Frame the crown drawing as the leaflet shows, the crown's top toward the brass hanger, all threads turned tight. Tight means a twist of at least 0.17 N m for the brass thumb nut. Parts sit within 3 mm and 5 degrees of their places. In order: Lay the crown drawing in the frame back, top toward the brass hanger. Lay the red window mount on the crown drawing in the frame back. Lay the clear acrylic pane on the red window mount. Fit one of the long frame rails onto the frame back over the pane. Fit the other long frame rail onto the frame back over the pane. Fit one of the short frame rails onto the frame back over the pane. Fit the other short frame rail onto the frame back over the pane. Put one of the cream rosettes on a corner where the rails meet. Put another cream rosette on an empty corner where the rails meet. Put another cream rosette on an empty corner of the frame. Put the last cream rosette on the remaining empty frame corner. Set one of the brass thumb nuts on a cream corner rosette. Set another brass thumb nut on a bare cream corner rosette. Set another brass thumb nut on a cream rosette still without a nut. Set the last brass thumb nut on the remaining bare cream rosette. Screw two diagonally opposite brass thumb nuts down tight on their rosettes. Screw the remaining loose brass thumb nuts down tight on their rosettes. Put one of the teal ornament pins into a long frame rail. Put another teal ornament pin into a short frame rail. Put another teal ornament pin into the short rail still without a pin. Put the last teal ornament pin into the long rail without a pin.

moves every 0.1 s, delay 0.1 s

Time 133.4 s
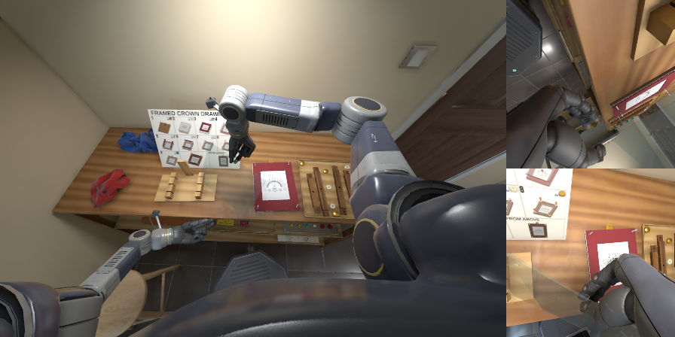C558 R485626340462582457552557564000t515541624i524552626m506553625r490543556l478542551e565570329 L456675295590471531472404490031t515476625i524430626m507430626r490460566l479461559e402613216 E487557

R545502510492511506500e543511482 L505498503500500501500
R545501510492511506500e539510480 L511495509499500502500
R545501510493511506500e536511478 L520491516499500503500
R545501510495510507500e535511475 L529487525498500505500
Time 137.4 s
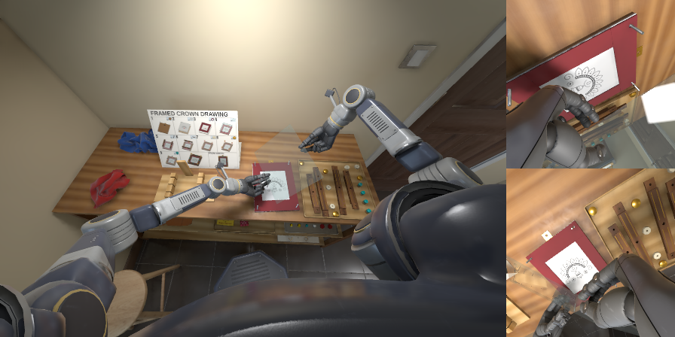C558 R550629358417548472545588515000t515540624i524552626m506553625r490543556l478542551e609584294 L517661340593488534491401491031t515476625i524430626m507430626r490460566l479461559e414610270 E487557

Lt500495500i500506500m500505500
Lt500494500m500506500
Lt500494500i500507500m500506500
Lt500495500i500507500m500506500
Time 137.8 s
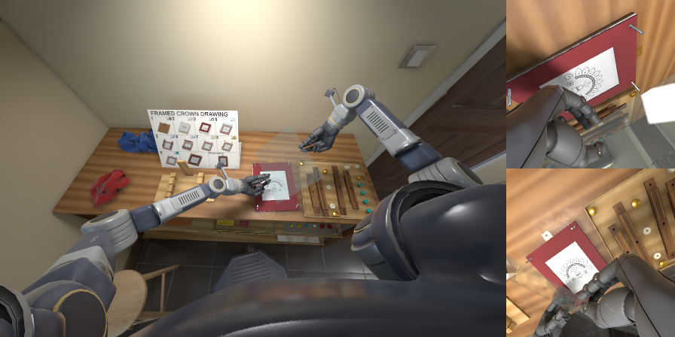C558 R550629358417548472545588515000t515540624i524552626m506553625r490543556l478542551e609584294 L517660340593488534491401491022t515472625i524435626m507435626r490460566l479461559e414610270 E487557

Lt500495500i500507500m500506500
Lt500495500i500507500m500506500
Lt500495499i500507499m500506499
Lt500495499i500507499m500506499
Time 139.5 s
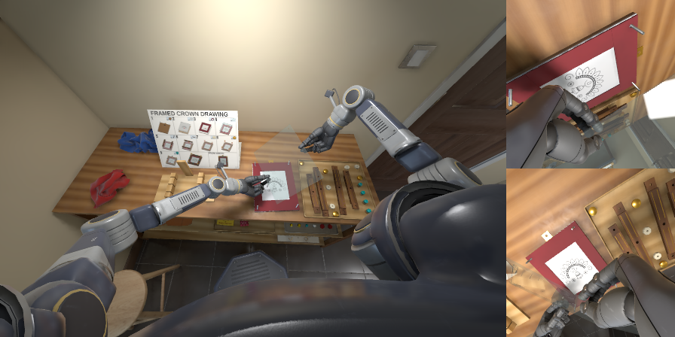C558 R550630358417548472545588515000t515540624i522552626m505553625r490543556l478542551e609585294 L516661340594490533492401492001t515463624i524447626m506447625r490460559l479460554e414609271 E487557

R503522495501504499500t505520492i500488495m502493496 L489504500496505512500
R503525495501505498500t504519493i497491496m501493497 L489504500496505513500r500499499l500499498
R503525495501505498500t503517493e500509492 L490504501496505514500
R502525494500505498500t503516494m499492496 L490503501496505514500
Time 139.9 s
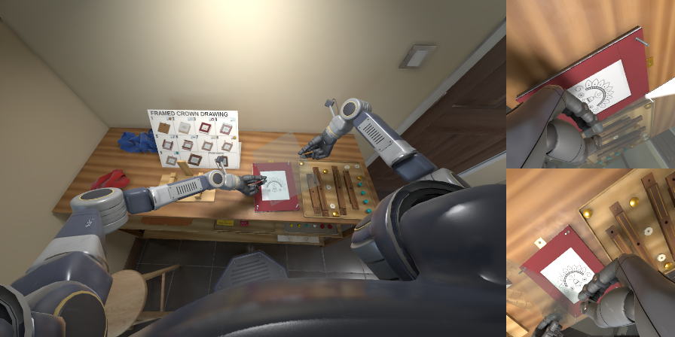C558 R552640357416550479548587514000t515540624i524552626m507554625r490543556l478542551e609590290 L512664340596507527508400498001t515463624i524448625m506447625r490459557l478459552e412597281 E487557

R502525495500505498500t503515495i497491497 L491503502496505513500r500498499
R501522495500505498500t503514495 L493503501497505511500e512477518
R501520495500504497500 L494502501497504510500
R499522495501504496500m499492496 L494505501497504510500
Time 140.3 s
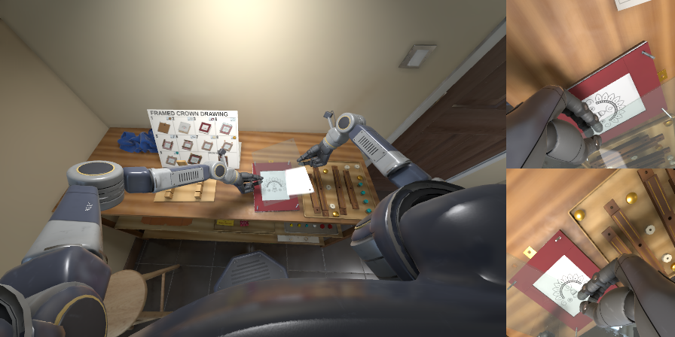C558 R553650355416552485551585510000t515541625i525553626m506555625r490543556l478542551e609594286 L508666341595526519526404502001t515463624i524448625m506447625r490457556l478458551e415584291 E487557

R498527494501504495500 L493508502497505511500
R498531493500504494500e494508499 L494510502497505512500
R498532494499505494500t503514495e494507501 L495510502496505512500
R497528495499504495500m500492496e493508502 L496509502496504511500
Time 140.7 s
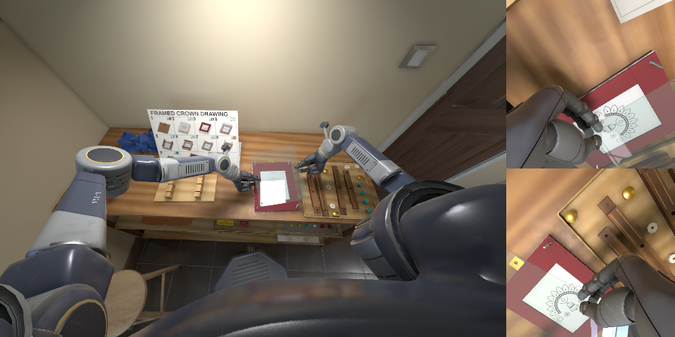C558 R553663354419558490557582507000t515540625i525554627m506555626r490543556l478542551e607599284 L506670341590542511542409505001t515463624i524448625m506447625r490457556l478458550e422579296 E487557

R497523495499503496500e493507502 L497506502498503509500
R498516496500502496500 L498503501499503507500
R498509496 L498502499499502504500
R499504497 L499501499
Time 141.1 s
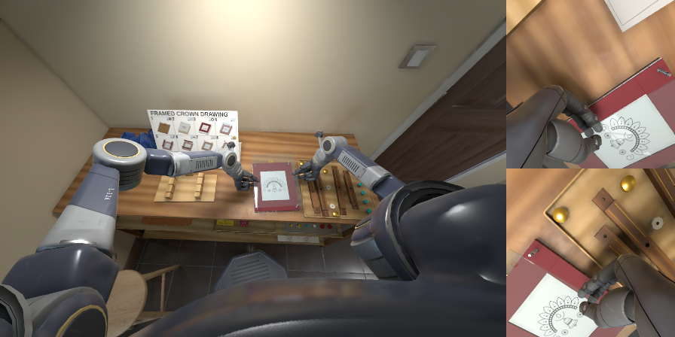C558 R552673352421561493561579503001t515540625i526556627m506556626r490543556l478542551e604602283 L504674342584553505553416506000t514463624i524448625m507446626r490457556l478458550e429577299 E487557

Rt503513496 Lt502489497m499507496
R499499499500500498500
hold
hold
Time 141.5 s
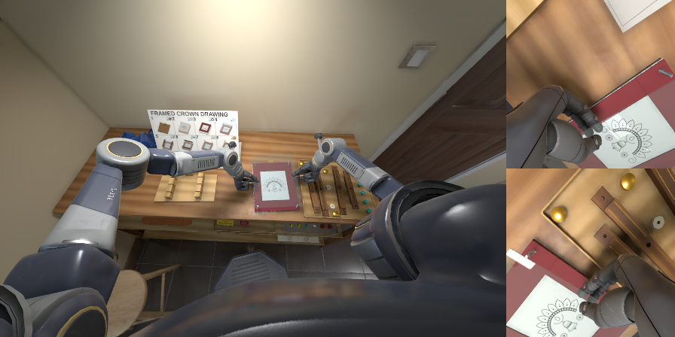C558 R552675352422562493562578503002t515540625i526557627m506556627r490543556l478542551e604602283 L504675342583555503555417506000t515462624i524448625m506446626r490457556l478458550e430578300 E487557

R499501499498500498500 L499501499498500500500
R499502499496500498500 L499504499496500499500
R499503499495501497500 L499505500495501498500
R499503499495501497500 L499505500494501498500
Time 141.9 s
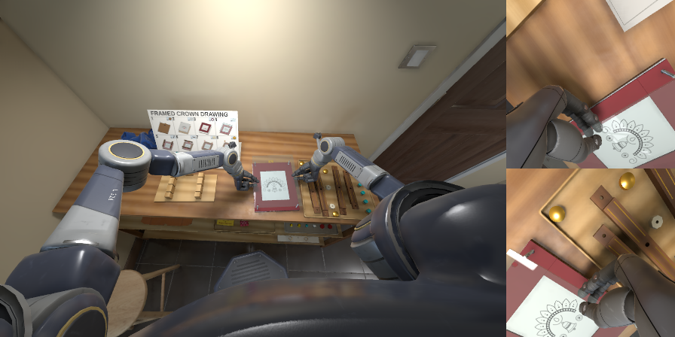C558 R552676352423563491563578500002t515539625i526556627m506556627r490543556l478542551e603602286 L504676342584555502554417509001t514462624i524448625m506446625r490457556l478458550e430580299 E487557

R499504499497500498500t504513496i495486495m499491495 L499505499496500499500
R500505499498500498500 L500506498498500499500
R499505498 L500505498
R499504498 L499504498
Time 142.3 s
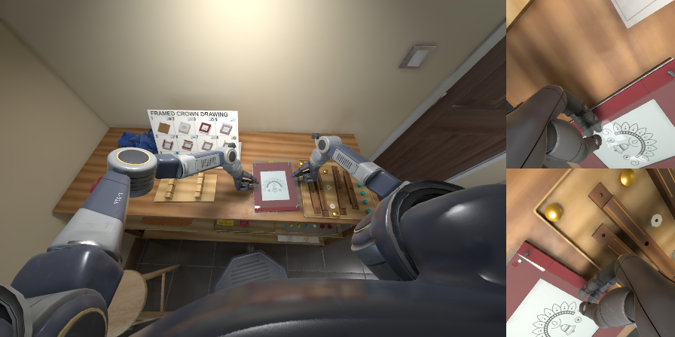C558 R552678352424564488565576495002t515539625i524557627m506556627r490543556l478542551e602602288 L504679342585552498552416514001t515462624i524448625m506446625r490457556l478458550e432584298 E487557

hold
hold
hold
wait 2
L499498500
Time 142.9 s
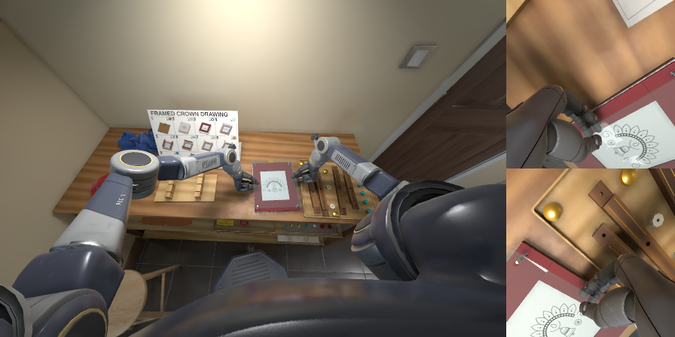C558 R552679352424564488565576495002t515540625i524557627m506556627r490543556l478542551e601602289 L504680342585552498552416514001t515462624i524448625m506446625r490457556l478458550e433585298 E487557

hold
hold
hold
R500501499501499499500 L500500498501500501500
R500503500502499499500 L500502498
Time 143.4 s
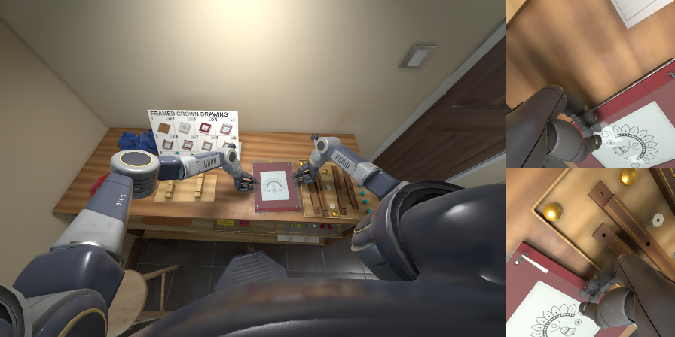C558 R552679352424564488565576495002t515540625i524557627m506556627r490543556l478542551e601602289 L504680343585552498552416514001t515462624i524448625m506446625r490457556l478458550e433585298 E487557

R499504499 L500504498501500500500
R499505499 L499505499
R499506499 L499506499
R499506499 L499506498
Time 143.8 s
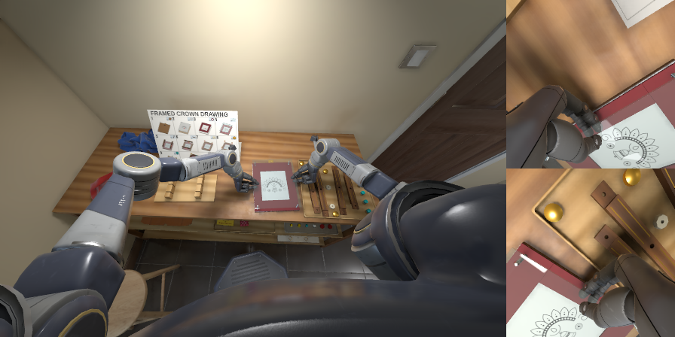C558 R552681352424564488565576496002t515540625i524557627m506556627r490543556l478542551e600603288 L504682343585553498552416513001t515462624i524448625m506446625r490457556l478458550e434586297 E487557

R499505499 L500505498
R499504499 L500503499
hold
Rt504512496m500490494
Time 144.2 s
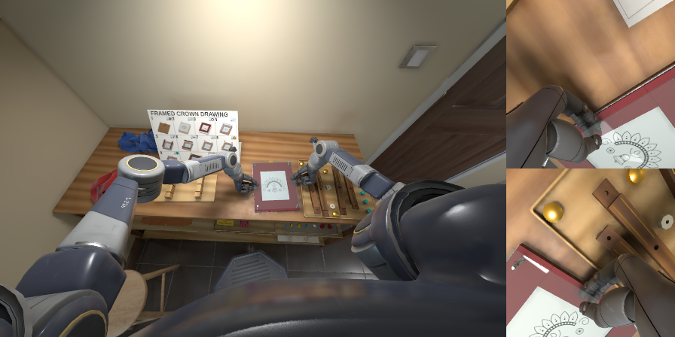C558 R552684352424564488565576496002t515540625i524557627m506556626r490543556l478542551e599604289 L504684343585553498552416513000t515462624i524448625m506446625r490457556l478458550e435589297 E487557

L499499498
hold
Rt503509497i498489496m499492495 Lt502492497i499504498m500506497
Rt501503499i500496499m499498499 Lt501497499i500502499m500502499
Rt500499500i500501500m500501500 Lt500501500i500499500m500499500
Rt500498500i499502500m500502500 Lt500502500i500498500m500498500
Rt500496500i499503499m500503499 Lt500504500i500497500m500497500
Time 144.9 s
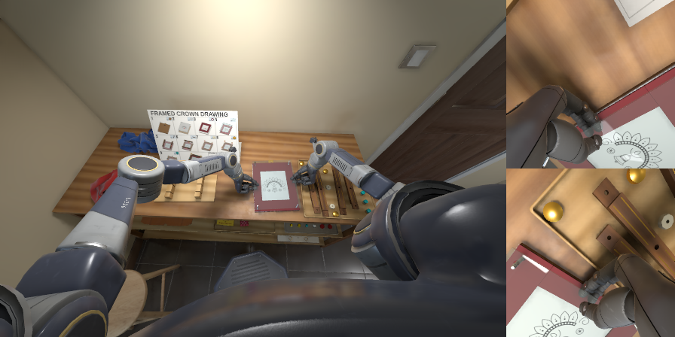C558 R552684352424564489565576496003t515539624i525558628m507557627r490543556l478542551e599604289 L504685342585553498552416513002t515463624i524447625m506445626r490457556l478458550e435589297 E487557

Rt500495500i499503499m500504499 Lt500504500i500497500m500496500
Rt500493500i499507499m499505499r500498504l500499504 Lt500502500i500497500
Rt500496500i500502499m499503499l500499503 L499499499i499498500m499498499
Rt500499500i500499499r500498507l501498506
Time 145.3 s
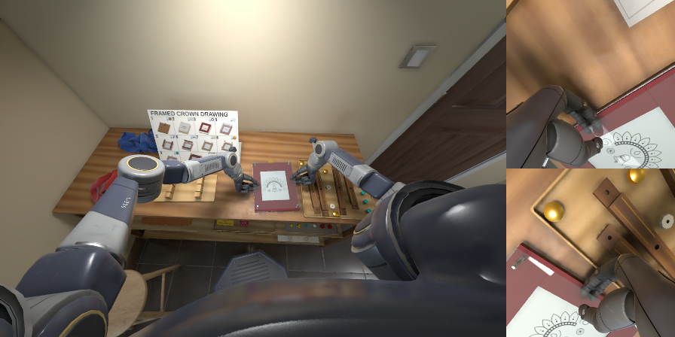C558 R552684352425565489565576496011t515535624i524561627m507561626r490543556l478542551e599604289 L504685342585553498552416513010t515467624i524443626m506441626r490457556l478458550e435589297 E487557

Ri500496499m500499498l500499503
R501499499m500498499 L498499498
R505499499i500497499m500498499r500500502l500500502 L494499498i500501499
R510498499i500497499r500500502e504496501 L489498498m500501500
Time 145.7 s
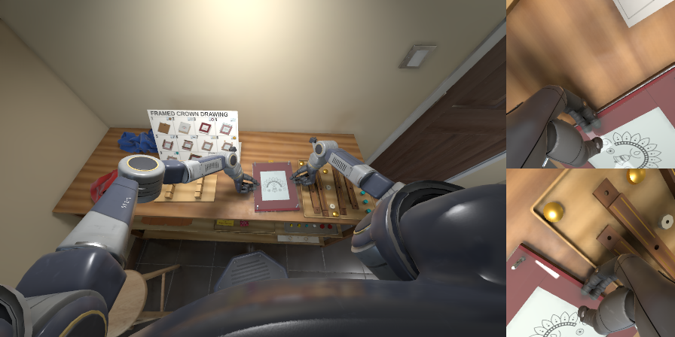C558 R552684352425565488566575497014t515533624i524562626m506563625r490541563l478540556e599604289 L504685343585553498552416513011t515467624i524441626m506440625r490457556l478458550e435589297 E487557

R513498499m500499500r500500502 L486498498
R512497499m500499500l501500502 L486497498e491495500
R509491499i500500501r500499501 L489491498m501500500
R507484499m500499501 L493484499i500498500r500501502l500501501
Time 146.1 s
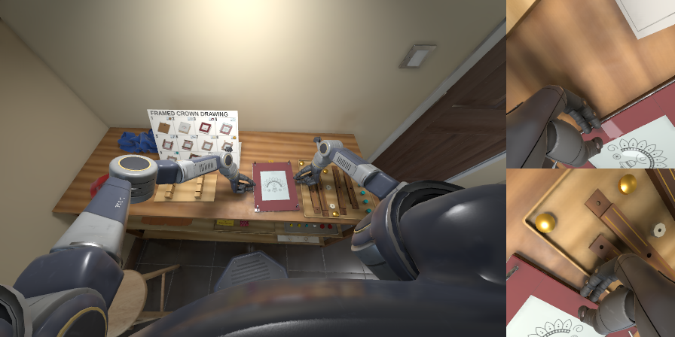C558 R557683352425565489566575497012t515533624i524559625m506561625r490541565l478540558e601602288 L499684342585553498552416513011t515467624i524442625m506440625r490457556l478458550e431587296 E487557

R504478499i500501500 L496478499r500502506l501502505
R502476499 L496475498500500501500r500502504l500502504
R500482499501497499500 L493481496501502503500r500502507l501501506
R498488499501494496500 L488488495501505505500
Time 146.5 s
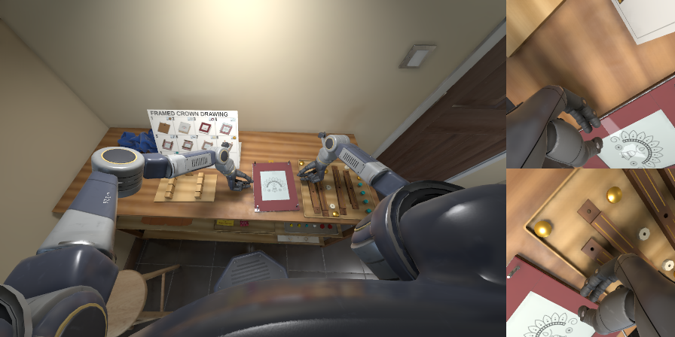C558 R560675353425565489566575497012t515533624i524560625m506560625r490540566l479540559e604600287 L497675342585553498553416513012t515466624i524440625m507440625r490459560l478460554e425581297 E487557

R497490498502490493500e503488511 L482489493501508508500r500501505l501500504
R496488498503487492500 L478487492502510511500l500500502
R496486498503485491500 L475485491502511512500e499471506
R495485498503485490500 L474484489502512513500l500500501e498471504
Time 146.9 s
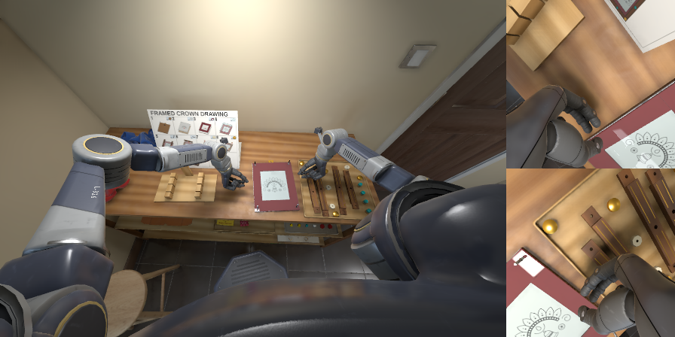C558 R559671352433572481572569508012t515533624i524560625m506560625r490540566l479540559e606595289 L489671339577563491564423505012t515466624i524440625m507440625r490460566l479461559e423572298 E487557

R495486497504485490500 L474483489504513513500e493477500
R495486497505485491500 L474484488504512513500e491481498
R496485497506485491500 L474484489505512512500e488485496
R495486497506485492500 L474484489505512512500e489486496
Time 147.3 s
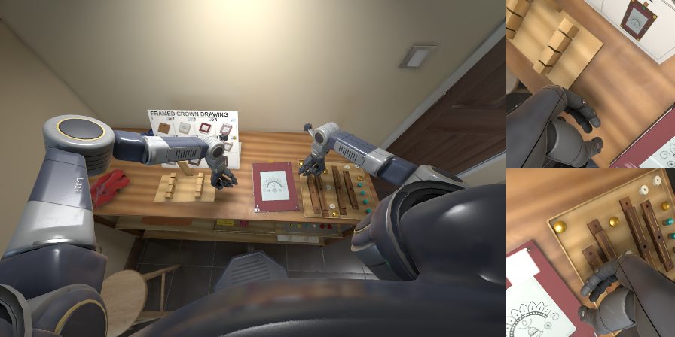C558 R558665351450582472577557529012t515533624i524560625m506560625r490540566l479540559e607590294 L478664334561577482577437489012t515466624i524440625m507440625r490460566l479461559e420561299 E487557

R495486497506485492500 L474484489505512512500e488489495
R496486497506484491500 L475485488506512512500e490487495
R496486496507484492500 L475485488507512512500e489485494
R496486496508485493500 L474485488507512512500e486488492
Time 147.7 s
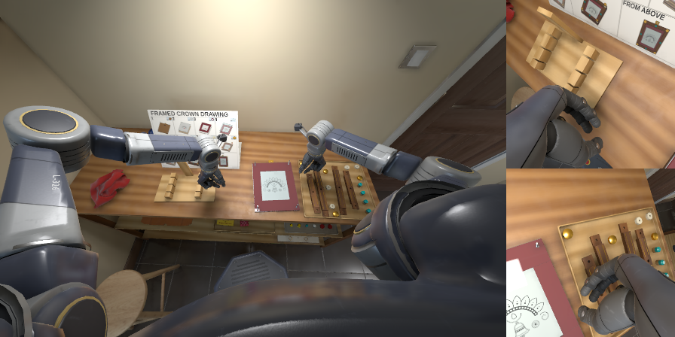C558 R557660350468590470573544552012t515533624i524560625m506560625r490540566l479540559e608584296 L466658330542588479583453470012t515466624i524440625m507440625r490460566l479461560e414555296 E487557

R496486496508485494500 L474485487508512511500
R495486496508485494500 L474485487508512511500e487486491
R496486496508485494500 L474485487508512511500e484490489
R496487496509485494500 L475485487508512510500
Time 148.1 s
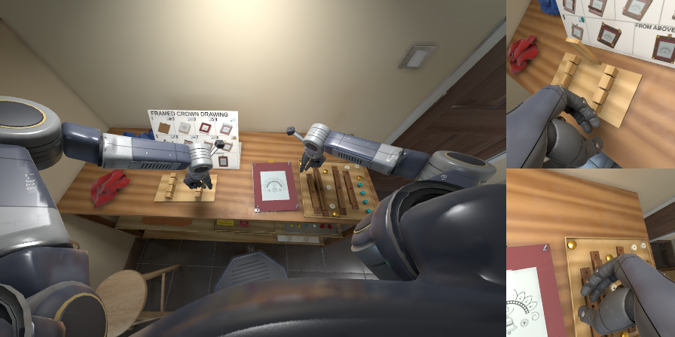C558 R556654349483596476562529572012t515533624i524560625m506560625r490540566l479540559e610579296 L454652325522596484582473450012t515466624i524440625m507440625r490460566l479461560e409548293 E487557

R496487495509485495500 L476486488509511509500e486491488
R497487495509485496500 L478488489508510508500e482497486
R497487495509486497500 L481490490507509506500e481502485
R497488496509487497500 L486492492506507505500e483505487
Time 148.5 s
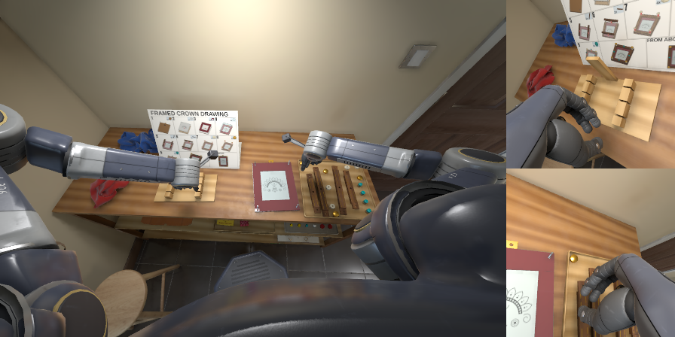C558 R555648348495599487546514588012t515533624i524560625m506560625r490540566l479540559e613574294 L443646320506600494575491434012t515466624i524440625m507440625r490460566l479461560e402545287 E487557

R497491496507489498500 L490495495504504503500e489503491
R498493497506492499500 L494497497502502502500e494501495
R500495498504495499500 L497498498e498499498
R500497499502497499500 L499499498500501501500
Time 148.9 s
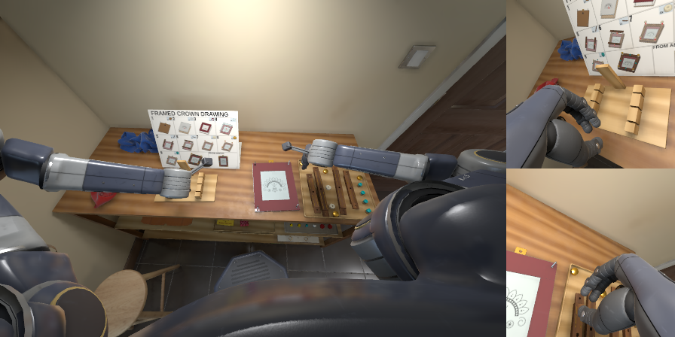C558 R555644348499600498531502595012t515533624i524560625m506560625r490540566l479540559e616571291 L438643319501600500570499429012t515466624i524440625m507440625r490460566l479461560e397546283 E487557

R500498499501498500500 L500500499
L500500499500500500500
hold
hold
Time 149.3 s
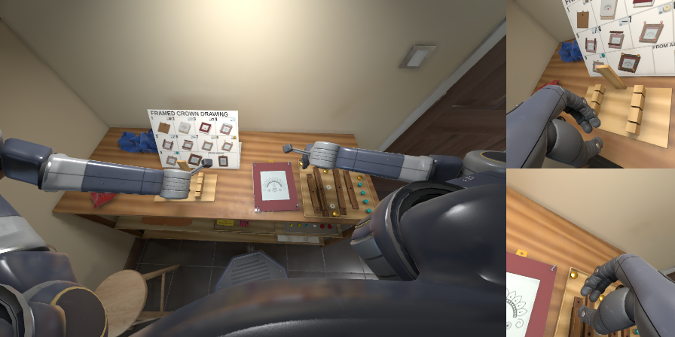C558 R555644348500600500527500596012t515533624i524560625m506560625r490540566l479540559e617571290 L438643319500600500569500428012t515466624i524440625m507440625r490460566l479461560e397546283 E487557

hold
hold
L500501499
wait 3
B500496496
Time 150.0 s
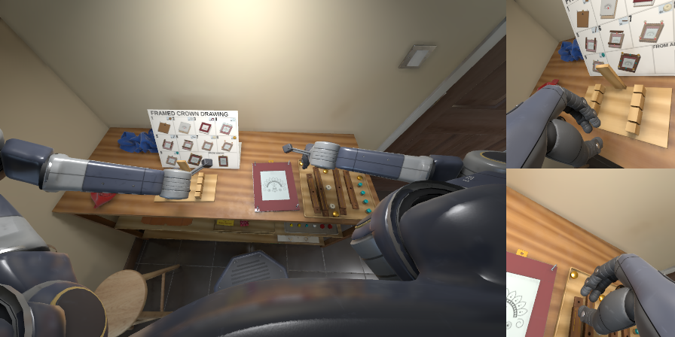C558 R555644348499600500527500596012t515533624i524560625m506560625r490540566l479540559e617571290 L438644319500600500570500428012t515466624i524440625m507440625r490460566l479461560e397546283 E487557

B500486484
B499472468
R505501500 B498460453
B497452444
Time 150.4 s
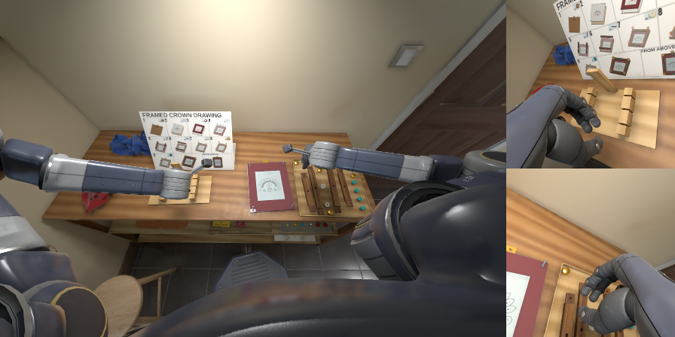C558 R556643348500600500527500596012t515533624i524560625m506560625r490540566l479540559e620571291 L440644319501600500570499428012t515466624i524440625m507440625r490460566l479461560e400546284 E487557

B496450442
B497453446
B498462456
B498475470
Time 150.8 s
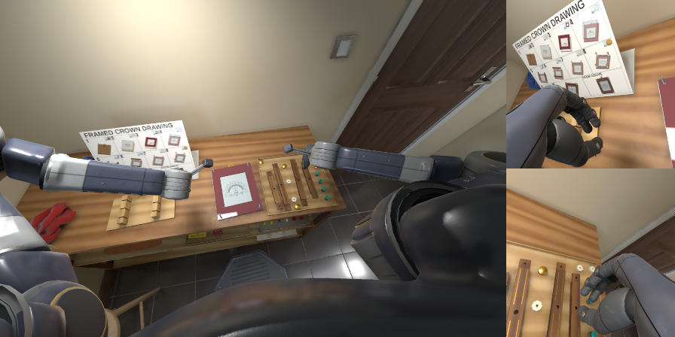C558 R554644347499600499528501596012t515533624i524560625m506560625r490540566l479540559e619570287 L438643318500600499569500428012t515466624i524440625m507440625r490460566l479461560e399546284 E487557

B499489486
hold
hold
hold
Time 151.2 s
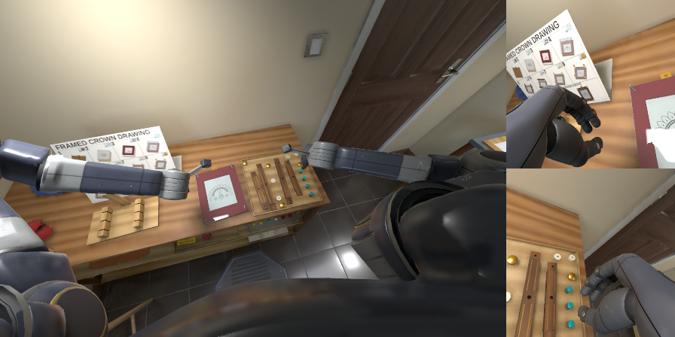C558 R553643347499600500527500596012t515533624i524560625m506560625r490540566l479540559e615571291 L437643318500600500570500428012t515466624i524440625m507440625r490460566l479461560e395546282 E487557

hold
hold
hold
hold
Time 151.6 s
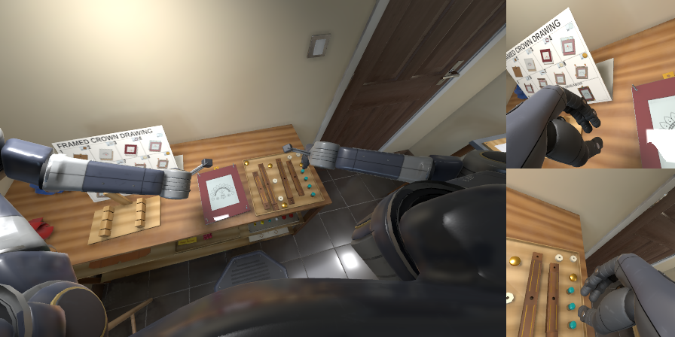C558 R555644348500600500527500596012t515533624i524560625m506560625r490540566l479540559e617571290 L438644319500600500570500428012t515466624i524440625m507440625r490460566l479461560e397546283 E487557

hold
hold
hold
R500503499e500504501 L500503499e500504500
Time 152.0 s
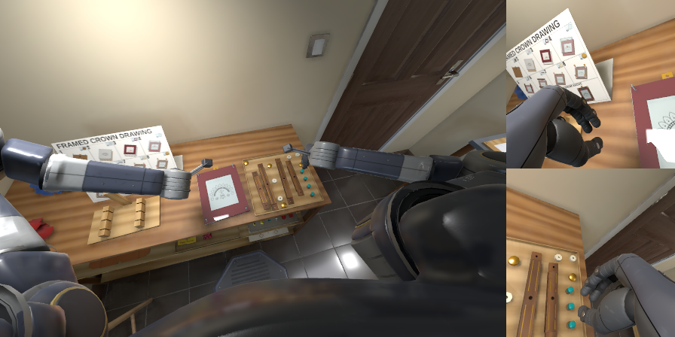C558 R555644348500600500527500596012t515533624i524560625m506560625r490540566l479540559e617571290 L438644319500600500570500428012t515466624i524440625m507440625r490460566l479461560e397546283 E487557

R501510499e500510501 L501509499e500510500
R500517499e500518501 L501517499e500518500
R500522499e499523501 L500523499e500523501
R499527499e499526500 L499528499e500527501
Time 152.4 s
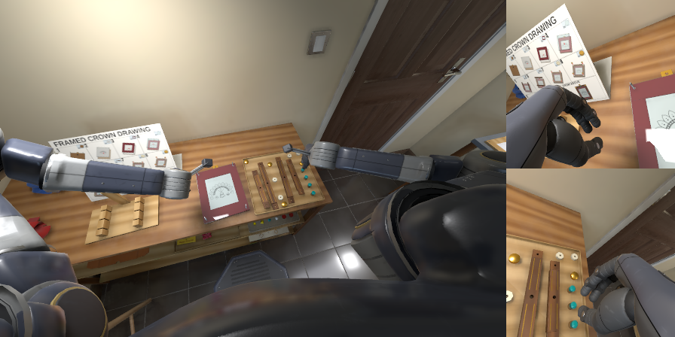C558 R555644348499600500527500596012t515533624i524560625m506560625r490540566l479540559e617572290 L438644319500600500570500428012t515466624i524440625m507440625r490460566l479461560e397547283 E487557

R499524499e499524500 L499524499e500524501
R500519498e499519501 L500518499e500519500
R501518498e500518501 L500518499e500519500
R500519499e500521501 L500520498e500521500
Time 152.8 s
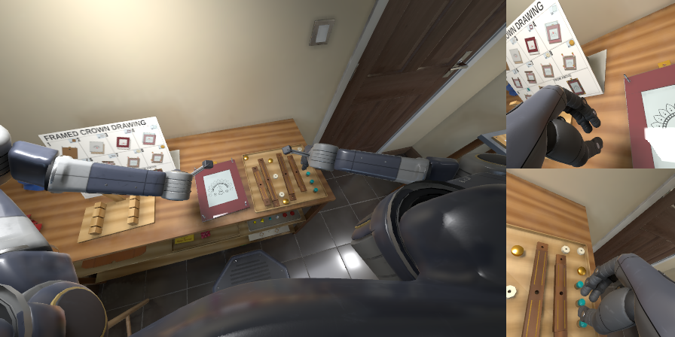C558 R555646348500600500527500596012t515533624i524560625m506560625r490540566l479540559e617572290 L438645319500600500570500428012t515466624i524440625m507440625r490460566l479461560e397548283 E487557

R500520499e499522501 L499521499e500521500
R499520499e499521501 L499520499e500520500
R499518499e499519501 L499517499e500518500
R500512499e500514501 L500512499e500514499
